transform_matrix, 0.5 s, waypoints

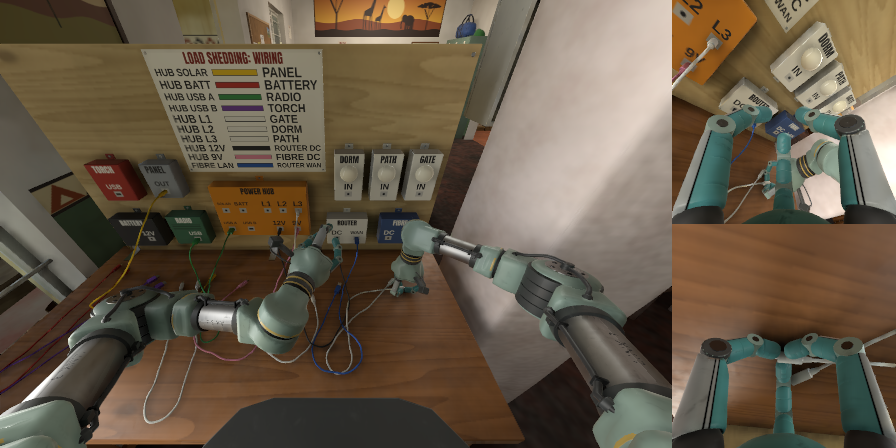R 580 -215 -2, 1 0 -100, 30 95 0, 10, tips 0 -13 131, 11 3 130, -13 7 132. L 544 22 259, 95 -30 0, -5 -17 98, 32, tips 0 24 146, 21 -12 146, -21 -12 147. Base. Head 0 36. Camera 114 0 610, 81 0 -59, 0 -100 0
right matrix: -0.955 0.297 0.006 0.580 0.297 0.955 0.001 -0.215 -0.005 0.003 -1.000 -0.002; gripper: 0.010; thumb: 0.000 -0.013 0.131; index: 0.011 0.003 0.130; middle: -0.013 0.007 0.132
left matrix: 0.297 -0.049 0.954 0.544 0.939 -0.168 -0.301 0.022 0.174 0.985 -0.004 0.259; gripper: 0.032; thumb: 0.000 0.024 0.146; index: 0.021 -0.012 0.146; middle: -0.021 -0.012 0.147
base: 0.000 0.000 0.000
head: 0.001 0.628

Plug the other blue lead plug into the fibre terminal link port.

right matrix: -0.955 0.297 0.002 0.579 0.297 0.955 0.000 -0.215 -0.002 0.001 -1.000 -0.001; gripper: 0.000; thumb: 0.000 -0.009 0.129; index: 0.006 0.004 0.128; middle: -0.005 0.002 0.126
left matrix: 0.297 -0.049 0.954 0.544 0.939 -0.167 -0.301 0.022 0.174 0.985 -0.004 0.259
